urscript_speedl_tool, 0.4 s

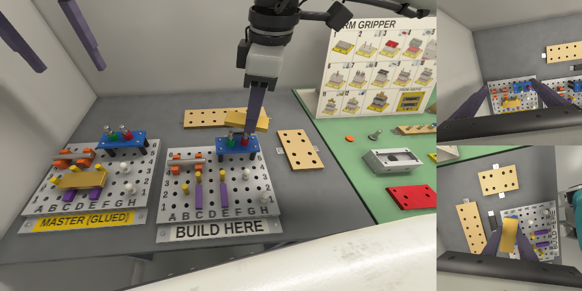R 78 254 281, 1 100 1, -26 1 -96, 40. L -332 166 364, 0 100 0, 100 0 7, 121. Base. Head -12 51. Camera 1254, 0 78 63, 100 0 0

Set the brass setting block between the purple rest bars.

speedl(in_tool([-0.083, 0.218, 0.006, -0.02, -0.01, -0.47]), a=5) # right
rq_move(196) # right
speedl(in_tool([0.000, 0.000, 0.000, 0.00, 0.00, 0.00]), a=5) # left
rq_move(13) # left
set_base([0.000, 0.000, 0.000])
set_head([0.00, 0.00])
